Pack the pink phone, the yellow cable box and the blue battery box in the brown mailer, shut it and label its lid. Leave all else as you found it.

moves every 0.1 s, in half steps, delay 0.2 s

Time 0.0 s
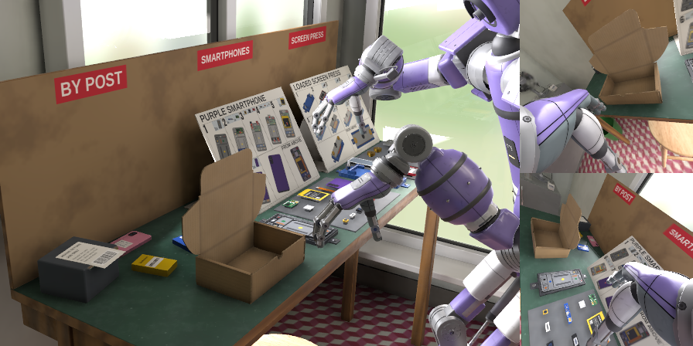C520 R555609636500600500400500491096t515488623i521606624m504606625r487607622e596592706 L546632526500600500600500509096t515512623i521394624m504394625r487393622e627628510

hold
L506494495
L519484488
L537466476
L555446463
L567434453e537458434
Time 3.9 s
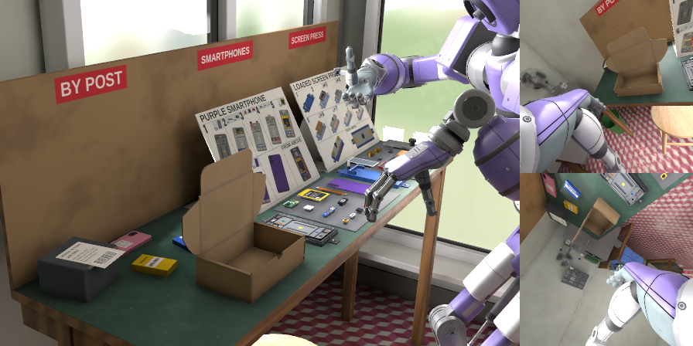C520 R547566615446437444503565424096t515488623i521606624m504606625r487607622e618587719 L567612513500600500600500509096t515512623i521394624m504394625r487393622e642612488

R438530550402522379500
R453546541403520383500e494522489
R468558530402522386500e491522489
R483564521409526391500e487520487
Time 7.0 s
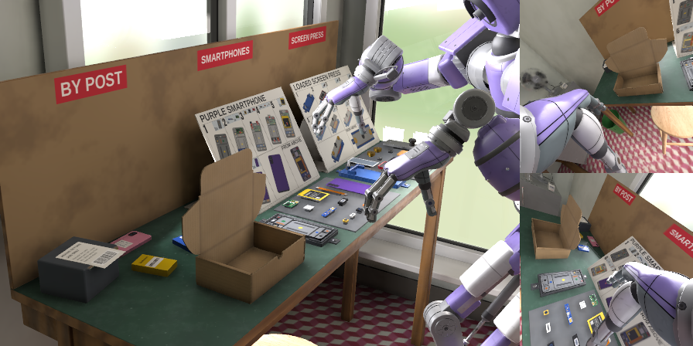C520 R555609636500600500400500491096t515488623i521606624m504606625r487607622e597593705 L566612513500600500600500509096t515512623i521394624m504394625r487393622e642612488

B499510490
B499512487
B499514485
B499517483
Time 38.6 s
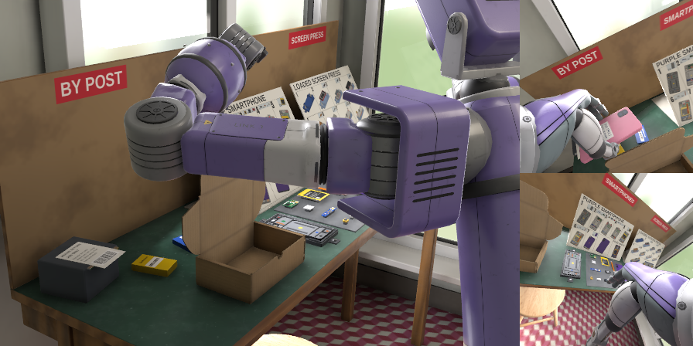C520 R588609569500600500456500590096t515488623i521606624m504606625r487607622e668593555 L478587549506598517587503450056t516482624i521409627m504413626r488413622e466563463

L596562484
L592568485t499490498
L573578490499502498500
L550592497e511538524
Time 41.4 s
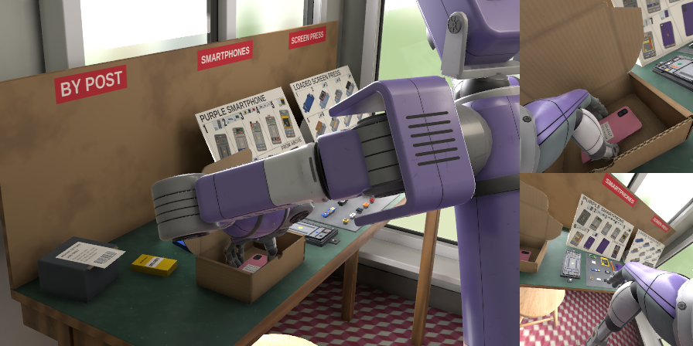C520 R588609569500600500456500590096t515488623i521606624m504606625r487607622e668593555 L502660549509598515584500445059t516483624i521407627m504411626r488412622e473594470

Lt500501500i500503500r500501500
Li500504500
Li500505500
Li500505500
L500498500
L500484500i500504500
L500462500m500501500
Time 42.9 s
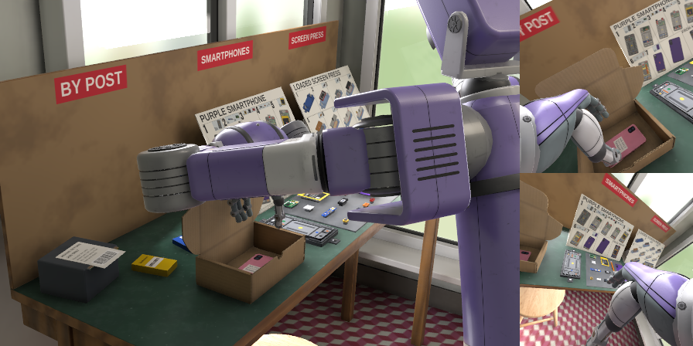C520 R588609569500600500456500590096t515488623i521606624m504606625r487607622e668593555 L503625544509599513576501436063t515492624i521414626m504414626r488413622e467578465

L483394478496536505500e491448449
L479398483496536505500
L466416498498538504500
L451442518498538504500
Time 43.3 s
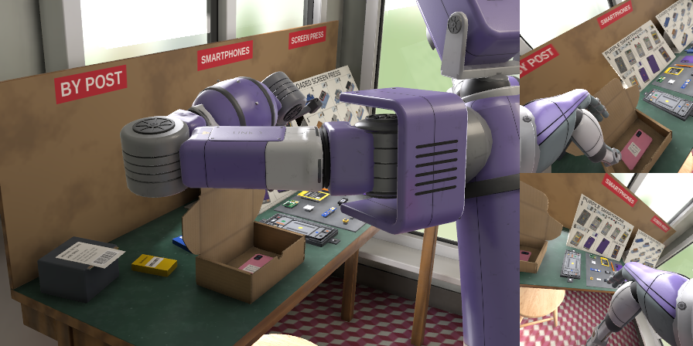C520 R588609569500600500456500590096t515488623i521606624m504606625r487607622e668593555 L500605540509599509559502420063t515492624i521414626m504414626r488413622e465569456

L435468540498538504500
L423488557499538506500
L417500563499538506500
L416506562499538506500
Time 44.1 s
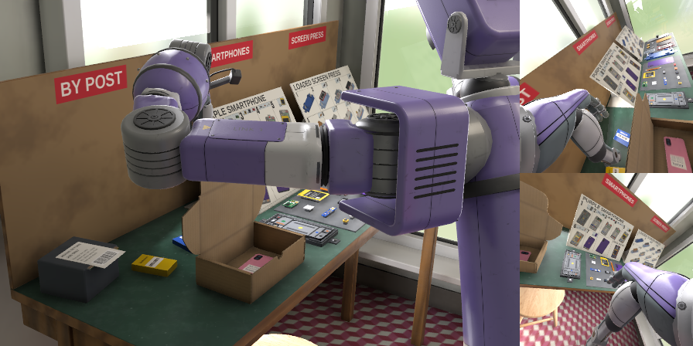C520 R588609569500600500456500590096t515488623i521606624m504606625r487607622e668593555 L470598558506600502505502400063t515492624i521414626m504414626r488413622e465567460

L453604485499522506500
L456600486501522504500
L458604484500522503500
L458604484498520504500
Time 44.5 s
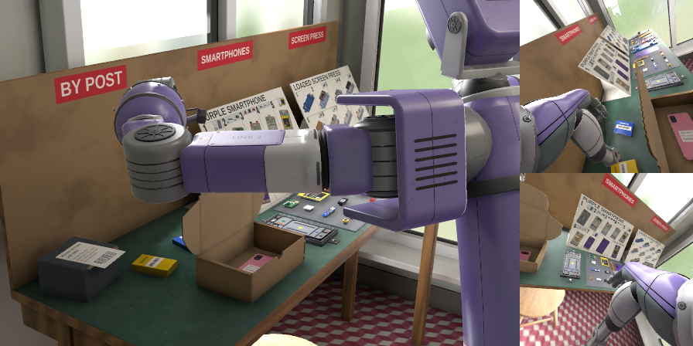C520 R588609569500600500456500590096t515488623i521606624m504606625r487607622e668593555 L459619556503600501488501401063t515492624i521414626m504414626r488413622e466574459

L458602484498520504500
L461594485501520504500e508534524
L470574490500516503500
L481548495500510503500
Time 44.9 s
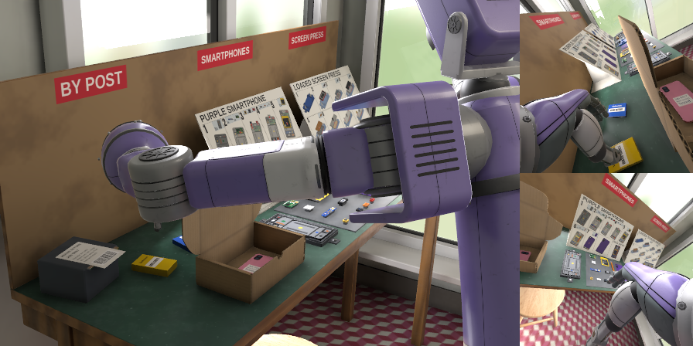C520 R588609569500600500456500590096t515488623i521606624m504606625r487607622e668593555 L451638553501600500475500403063t515492624i521414626m504414626r488413622e467581461

L492524496
hold
hold
hold
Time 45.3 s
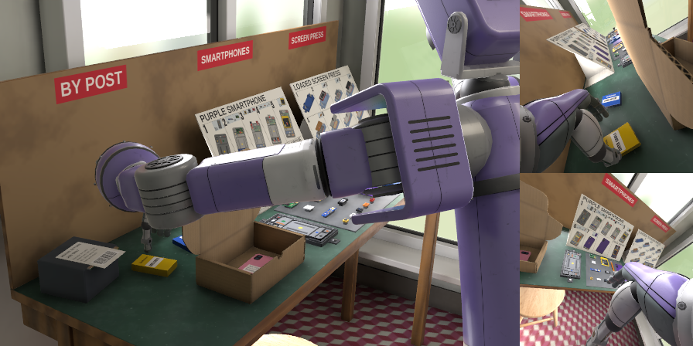C520 R588609569500600500456500590096t515488623i521606624m504606625r487607622e668593555 L448647551500600500469500405063t515492624i521414626m504414626r488413622e469585465

L498512501
L498526501
L497540500500502500500
L497546500
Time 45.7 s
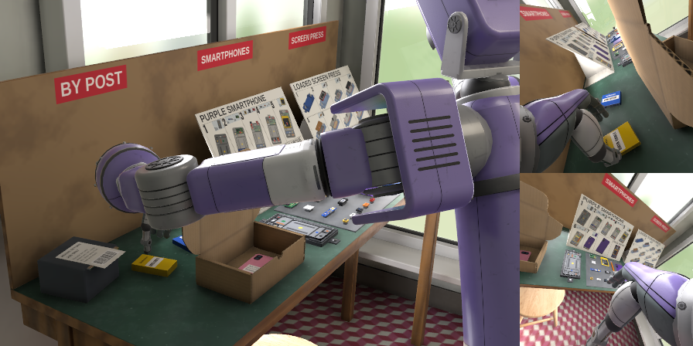C520 R588609569500600500456500590096t515488623i521606624m504606625r487607622e668593555 L448649551500600500469500405063t515492624i521414626m504414626r488413622e469586465

L498544501
L498536501t500497500i500502500m500503500r500502500
L500530500t500494500i500504500m500505500r500504500
L500524500i500504500m500505500r500504500
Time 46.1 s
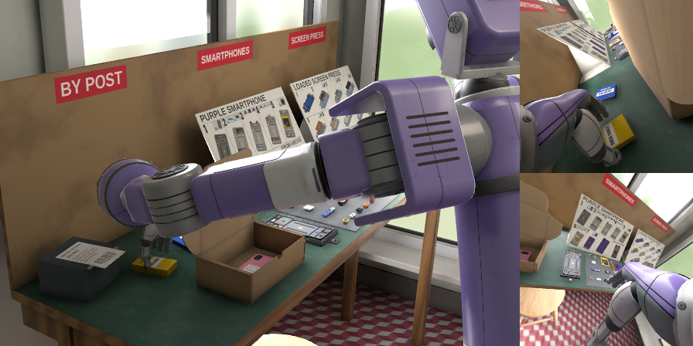C520 R588609569500600500456500590096t515488623i521606624m504606625r487607622e668593555 L447658552500600500468500405063t515492624i521414626m504414626r488413622e471591468

L500514500t500495500i500504500m500505500r500505500
Lt500496500i500505500m500505500r500505500
Lt500496500i500505500m500505500r500505500
Lt500496500i500505500m500506500r500505500
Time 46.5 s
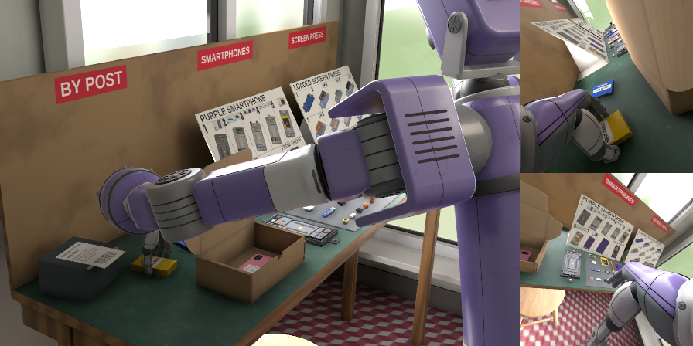C520 R588609569500600500456500590096t515488623i521606624m504606625r487607622e668593555 L447662552500600500468500405052t515486624i521419626m504420626r488418622e472592469

Lt500501500i500505500m500501500r500505500
Lt500498500i500502500r500506500
Lt500492499i500503499m500501499
Lt500486498i500504499m500503499r500502499
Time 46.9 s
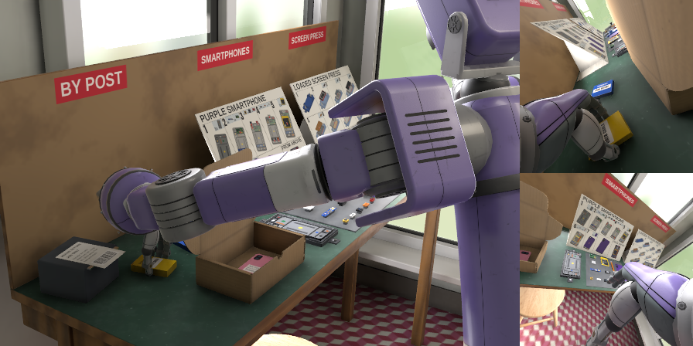C520 R588609569500600500456500590096t515488623i521606624m504606625r487607622e668593555 L447662551500600500468500405048t515486624i521424626m504423626r488424622e472592469

Lt500486498i500505499r500502499
Lt500486498i500506499m500504499
L500496500i500507499r500502500
L500482500
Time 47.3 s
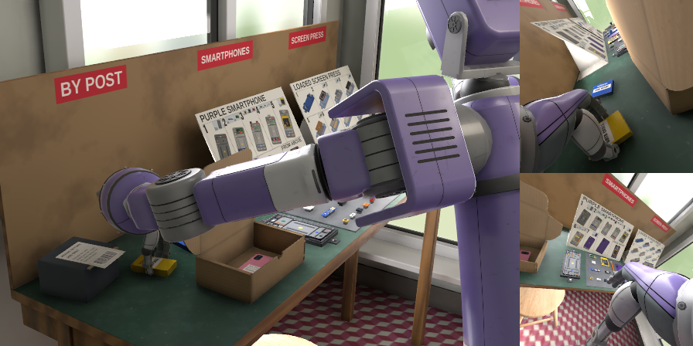C520 R588609569500600500456500590096t515488623i521606624m504606625r487607622e668593555 L447662551500600500468500405045t516484624i521423625m504424625r487424622e472592469

L500464500
L504442499e484468479
L509422498e481458472
L516406498e481454469
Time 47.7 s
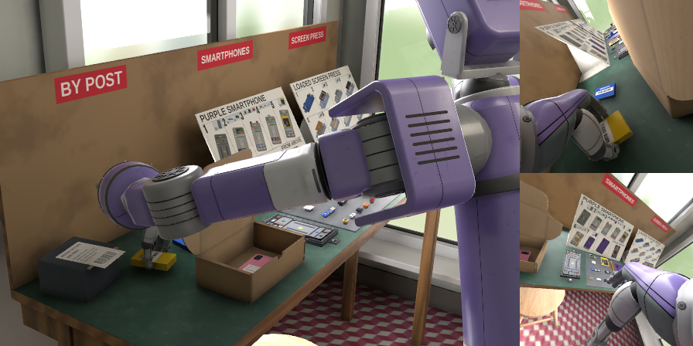C520 R588609569500600500456500590096t515488623i521606624m504606625r487607622e668593555 L448654551500600500468500405045t516484624i521424625m504424625r487424622e470589467

L522394496
L524392495
L524392495
L524388495
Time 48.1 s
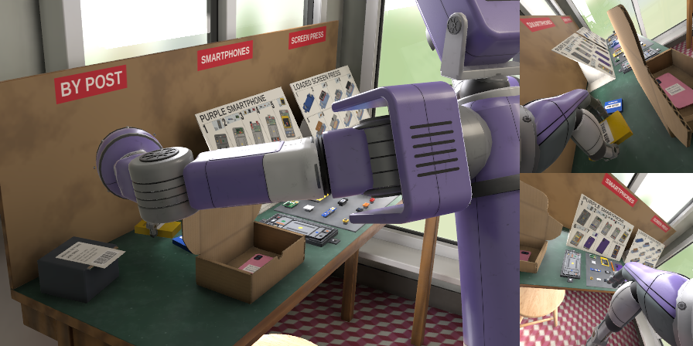C520 R588609569500600500456500590096t515488623i521606624m504606625r487607622e668593555 L452633550500600500468500405045t516484624i521424625m504424625r487424622e467579460

L522390496
L522392496e496458495
L525394493
L539400485500504500500
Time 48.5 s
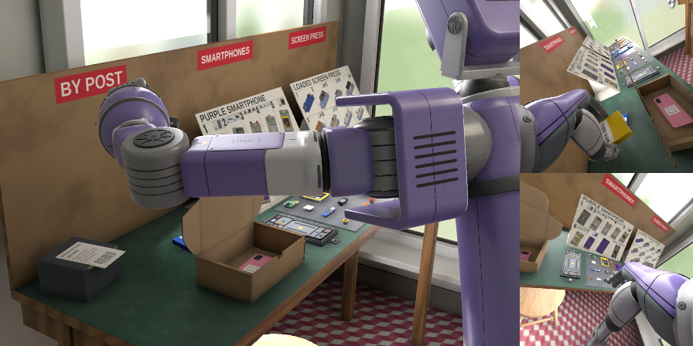C520 R588609569500600500456500590096t515488623i521606624m504606625r487607622e668593555 L456609549500600500468500405045t516484624i521424625m504424625r487424622e465571457

L556420475500510500500
L574450461500516500500
L589480452499522498500t499487498
L598500447499524498500
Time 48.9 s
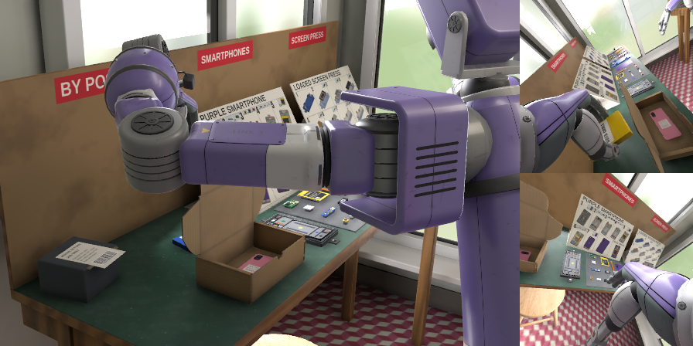C520 R588609569500600500456500590096t515488623i521606624m504606625r487607622e668593555 L468592544499600500462500407045t516484624i521424625m504424625r487424622e465566453

L595510453500524497500
L587538469500520497500
L574568488499514498500e501510484
L557592512
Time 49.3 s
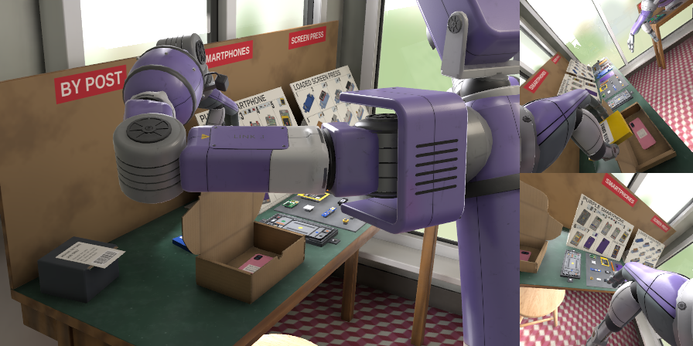C520 R588609569500600500456500590096t515488623i521606624m504606625r487607622e668593555 L486593535499600501449500414045t515484624i521424625m504424625r487424622e465566446

L539600525
L532604531
L529600531502500499500
L532602531
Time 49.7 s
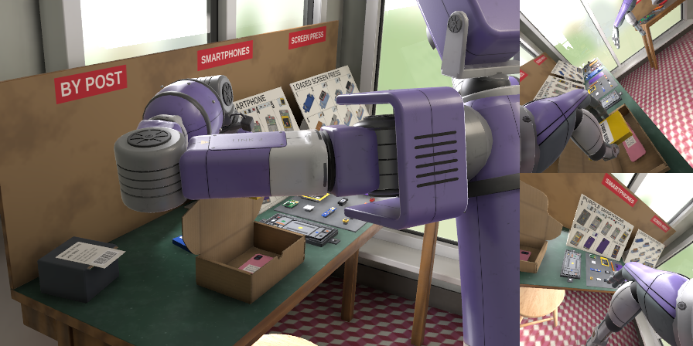C520 R588609569500600500456500590096t515488623i521606624m504606625r487607622e668593555 L497615539500600500445500416045t515484624i521424625m504424625r487424622e465572448

L528594529e506532534
L521574521
L514544515
L508522507
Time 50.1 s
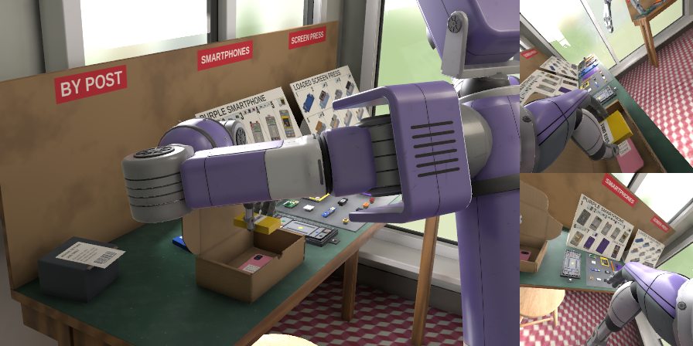C520 R588609569500600500456500590096t515488623i521606624m504606625r487607622e668593555 L503633544500600500445500416045t515484624i521424625m504424625r487424622e466578454

hold
hold
hold
L497510502
L494522505
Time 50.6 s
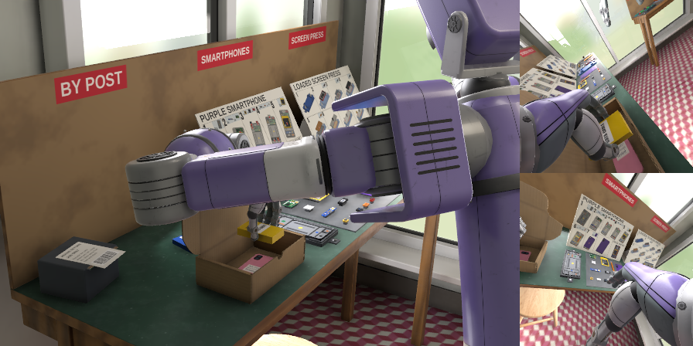C520 R588609569500600500456500590096t515488623i521606624m504606625r487607622e668593555 L504638545500600500445500416045t515484624i521424625m504424625r487424622e467581457

L494538505
L494550505
L497554502
L498554501
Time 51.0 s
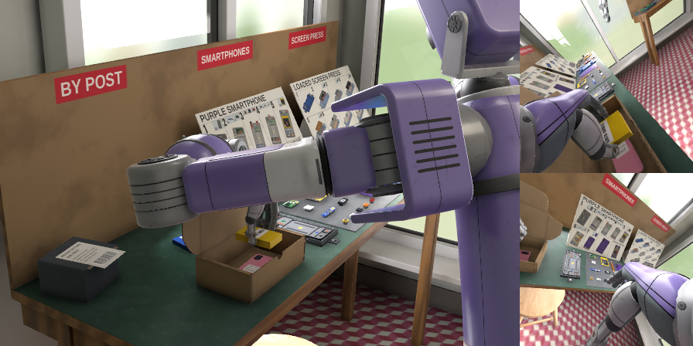C520 R588609569500600500456500590096t515488623i521606624m504606625r487607622e668593555 L503644546500600500445500416045t515484624i521424625m504424625r487424622e468584458

L500548500
L500540500t500491499i500505500m500503500
L500530500t500497500i500502500m500501500r500501500
L500520500t500501500i500499500m500499500r500499500
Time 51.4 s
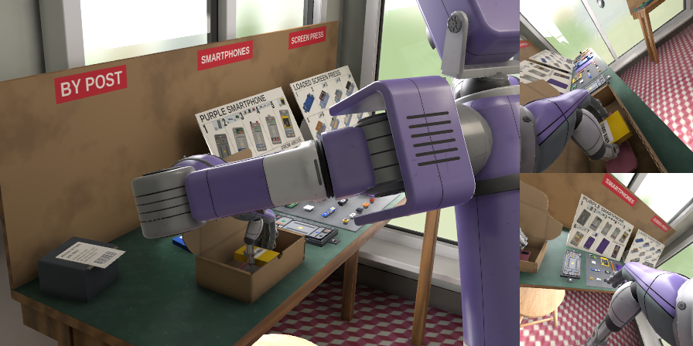C520 R588609569500600500456500590096t515488623i521606624m504606625r487607622e668593555 L503655547500600500445500416045t515484624i521424625m504424625r487424622e469588459

Lt500501500i500499500r500498500
Lt500501500i500498500m500498500r500497500
Lt500502500i500497500m500497500r500497500
L500500500t500505500i500495500m500495500r500494500
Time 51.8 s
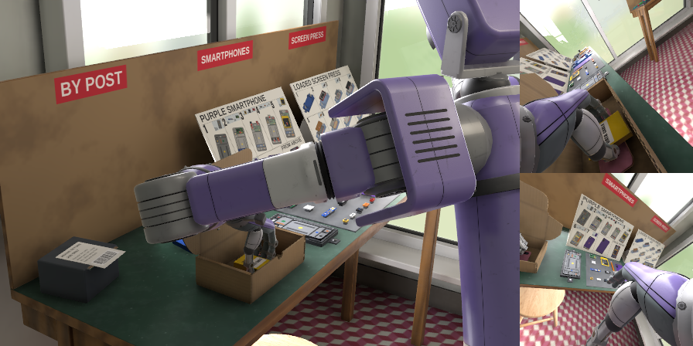C520 R588609569500600500456500590096t515488623i521606624m504606625r487607622e668593555 L503658547500600500445500416049t515486624i521422625m504422625r487423622e469589459

Lt500504500m500495500r500494500
Lt500502500
hold
hold
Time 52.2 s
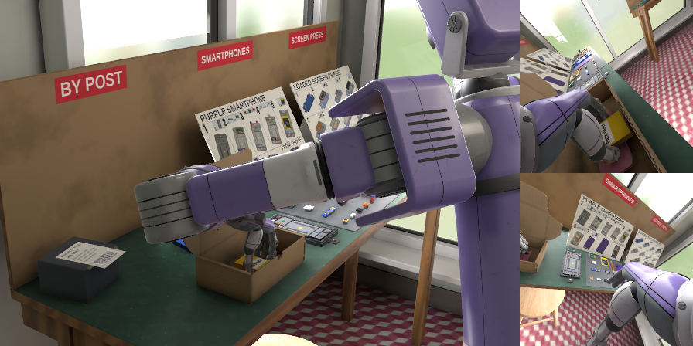C520 R588609569500600500456500590096t515488623i521606624m504606625r487607622e668593555 L503658547500600500445500416057t515490624i521418625m504417625r487417622e469589459

L500488500
L500472500
L500448500e490472497
L502430499
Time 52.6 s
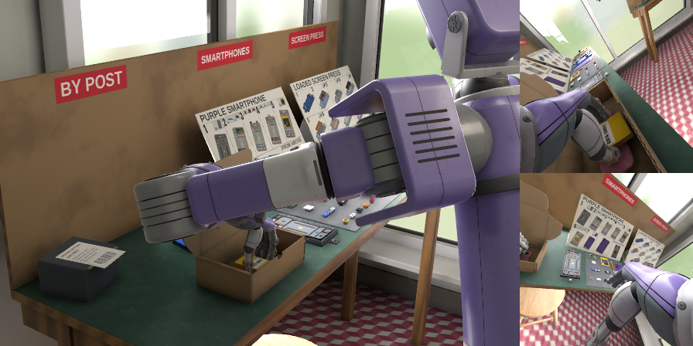C520 R588609569500600500456500590096t515488623i521606624m504606625r487607622e668593555 L503655547500600500445500416058t515490624i521417625m504417625r487416622e469588459

L508420494
L515426491
L515446491498500501500
L512464493
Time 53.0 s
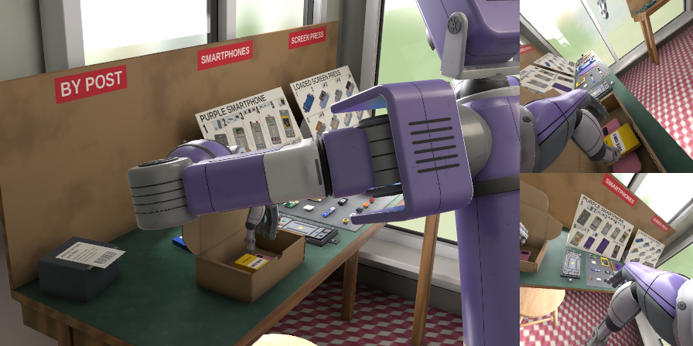C520 R588609569500600500456500590096t515488623i521606624m504606625r487607622e668593555 L505640545500600500445500416058t515490624i521417625m504417625r487416622e467582457

L506484495r500501500
hold
hold
hold
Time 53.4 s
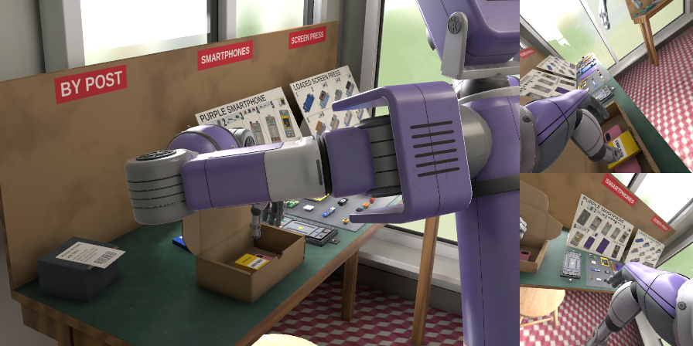C520 R588609569500600500456500590096t515488623i521606624m504606625r487607622e668593555 L506635544499600500445500416058t515490624i521417625m504417625r487416622e466580456

B500500503
B501499510
B502497522
B503496534
B504495546
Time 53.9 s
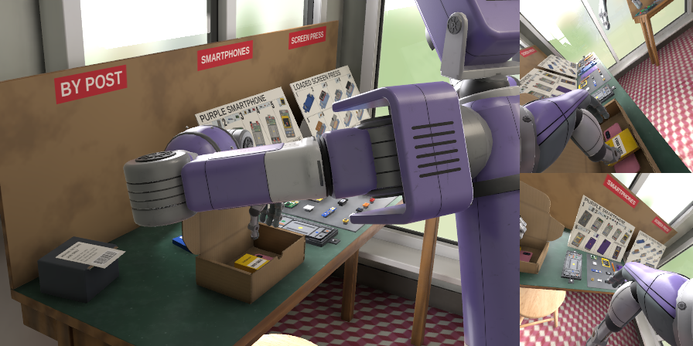C520 R586609569500600500454500589096t515488623i521606624m504606625r487607622e667593556 L505635543500600500447500415058t515490624i521417625m504417625r487416622e467580455

B505494555
B505493564
B506493569
B507492575
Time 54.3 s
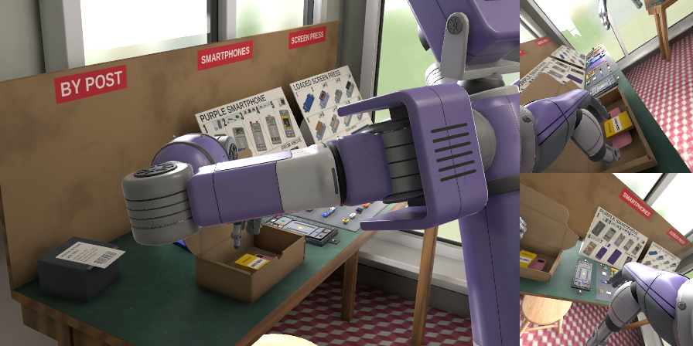C520 R571609570500600500442500581096t515488623i521606624m504606625r487607622e654593567 L494635532500600500460500409058t515490624i521417625m504417625r487416622e469580441

B507492577
B507491579
B507491579
B507492575
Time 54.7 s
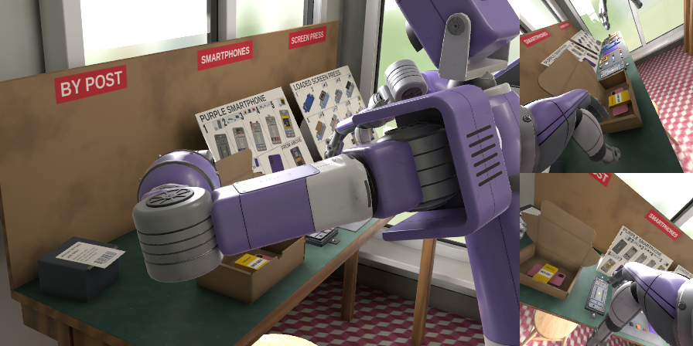C520 R548609566500600500425500566096t515488623i521606624m504606625r487607622e630593582 L481635512500600500481500402058t515490624i521417625m504417625r487416622e477580418

B506493570
B506493567
B505494558
B504495550
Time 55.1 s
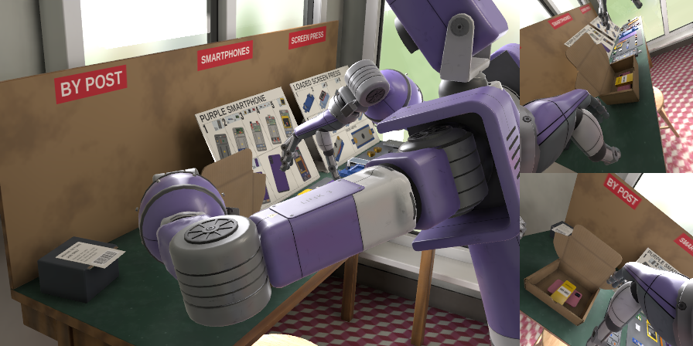C520 R527609557500600500412500548096t515488623i521606624m504606625r487607622e602593591 L474635490500600500503500400058t515490624i521417625m504417625r487416622e490580397

B503496538
B502497527
B501498516
hold
